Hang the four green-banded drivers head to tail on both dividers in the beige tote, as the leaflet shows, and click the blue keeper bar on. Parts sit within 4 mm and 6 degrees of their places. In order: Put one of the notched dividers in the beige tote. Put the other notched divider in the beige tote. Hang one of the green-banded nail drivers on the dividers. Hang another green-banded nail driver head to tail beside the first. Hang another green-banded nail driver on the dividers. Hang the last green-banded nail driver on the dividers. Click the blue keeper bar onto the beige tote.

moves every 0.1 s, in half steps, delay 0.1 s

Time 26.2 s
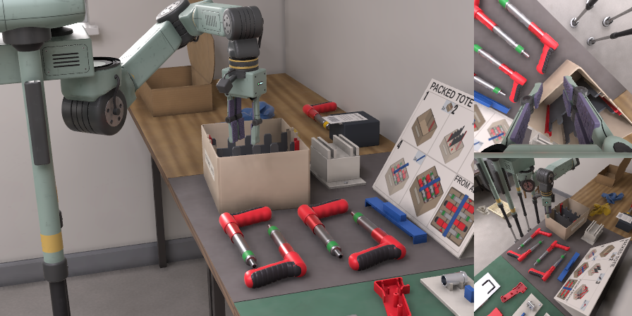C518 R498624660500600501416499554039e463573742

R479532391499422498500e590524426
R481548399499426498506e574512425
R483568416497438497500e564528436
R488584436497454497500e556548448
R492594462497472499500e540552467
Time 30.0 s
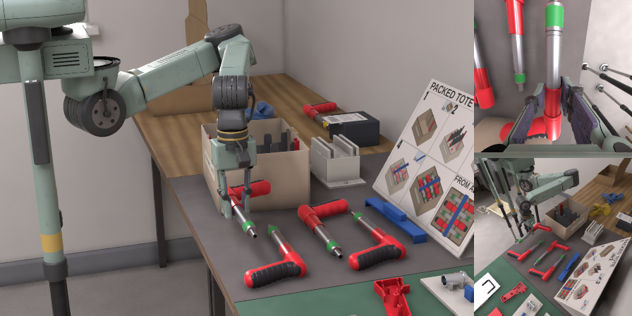C518 R492649627501600500403501474027e490583718

R504390520500498500500
R513414555500492500500e461482547
R521444593500486500500
R526474617501484502500
R528492625501484502500
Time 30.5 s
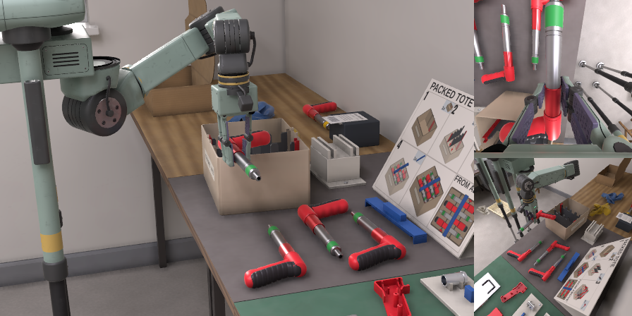C518 R495624642501600499405500468027e476577733

R528502625500482500500
R527502628502482499500
R528500632502482499500e399500565
R526500626502482499500e403494553
R526500626502482499500e414506543
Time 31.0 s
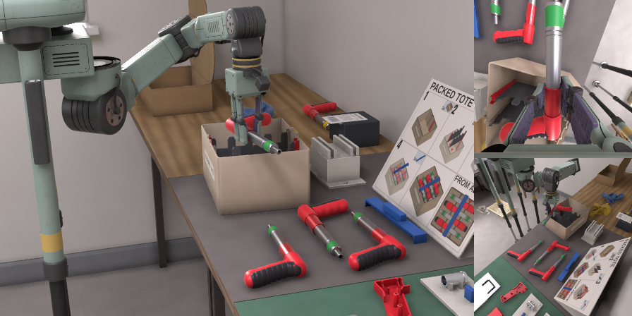C518 R502625672500600499411500455027e458583749

R527500628502482499500e414492533
R528500627502482499500e420488526
R528498625502482499500e439500520
R527500623500482500500e452512516
R528502621502484499500
